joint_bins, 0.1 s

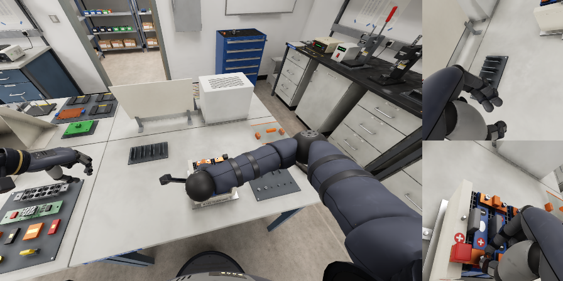R joints 71 14 -101 120 34 -104 116, 399 9 132, -1 0 -100, 98 -18 -1, 0, tips 16 35 124, 16 55 126, 7 45 63, -10 43 56, -22 42 51. L joints 110 104 -112 121 97 -56 -21, 392 400 243, -1 0 -100, -82 57 0, 19, tips 15 -30 124, 24 -64 125, 7 -64 125, -10 -40 66, -22 -39 60. Torso joints 865. Base. Camera 129 -4 675, 67 -4 -74, -5 -100 0

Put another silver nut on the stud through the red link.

127 126 128 127 126 125 131 0 128 128 128 128 128 128 128 128 128 128 128 128 128 128 128 128 128 128 128 128 128 128 51 128 128 128 128 128 128 128 128 128 128 128 128 128 128 128 128 128 128 128
